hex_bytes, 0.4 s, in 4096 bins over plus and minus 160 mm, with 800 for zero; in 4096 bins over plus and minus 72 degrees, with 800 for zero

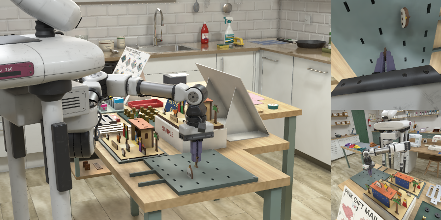R 100 586 1614, 0 100 0, -93 0 -38, 6. Base. Camera 1483, 0 25 97, 100 1 0

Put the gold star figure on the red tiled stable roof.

6568725C1800800800FFF800800800
